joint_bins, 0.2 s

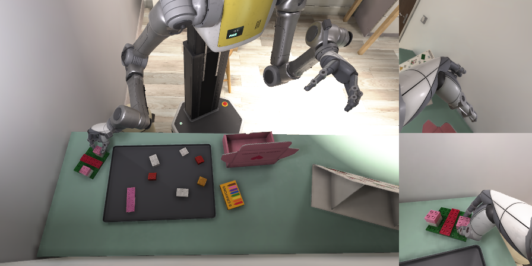R joints -33 23 20 117 -15 -94 137, 169 -692 51, 32 -42 -85, -81 -59 -1, 14, tips 15 29 134, 17 70 135, 7 48 68, -11 47 60. L joints 20 -7 2 144 -162 81 -112, 525 15 440, 47 -86 -20, -88 -46 -10, 104, tips 9 10 133, 25 -112 135, 6 -113 135, -11 -113 131. Torso joints 779. Base. Camera 677 -520 943, -38 25 -89, 47 88 5

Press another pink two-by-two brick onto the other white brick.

128 127 127 126 127 130 129 0 128 128 128 128 128 128 128 128 128 128 128 128 128 128 128 128 128 128 128 255 128 128 128 128 128 128 128 128 128 128 128 128 128 128 128 128
